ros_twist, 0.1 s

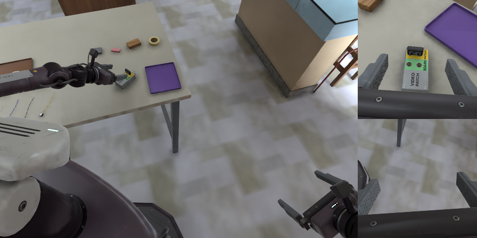R 390 -378 281, 44 48 -76, 88 -40 25, 110. L 563 407 94, 81 -9 -59, -11 -99 0, 82. Camera 109 -178 859, 44 25 -86, 52 -85 1

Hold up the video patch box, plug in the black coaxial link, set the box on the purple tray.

right_twist: {linear: {x: 0.000, y: 0.000, z: 0.000}, angular: {x: 0.00, y: 0.00, z: 0.00}}
right_gripper: {position: 0.110}
left_twist: {linear: {x: 0.072, y: -0.009, z: -0.114}, angular: {x: 0.00, y: 0.00, z: 0.00}}
left_gripper: {position: 0.082}
